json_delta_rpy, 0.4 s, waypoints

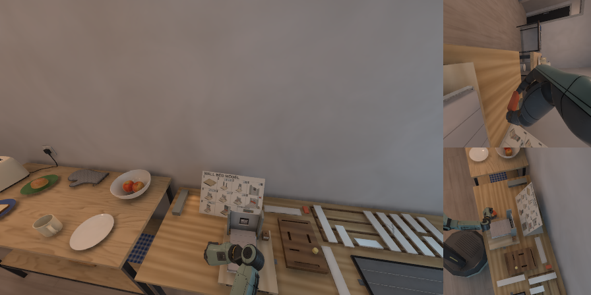R 429 -186 111, 66 -17 -73, 26 97 1, 32, tips 19 20 149, 20 91 150, 8 53 76, -14 51 68. Base. Head -30 33. Camera 107 -44 957, 73 -42 -55, -50 -87 0

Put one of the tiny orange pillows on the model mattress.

{"arm": {"position": {"x": -7.9, "y": -104.5, "z": 14.0}, "rotation": {"roll": -0.9, "pitch": 1.3, "yaw": -18.5}, "grip": 0.15, "thumb": {"thumb_x": 0.8, "thumb_y": 9.8, "thumb_z": -1.2}, "index": {"index_x": 1.0, "index_y": -9.3, "index_z": -1.3}, "middle": {"middle_x": 0.0, "middle_y": 0.0, "middle_z": -0.1}, "ring": {"ring_x": 0.0, "ring_y": 0.0, "ring_z": -0.1}}}
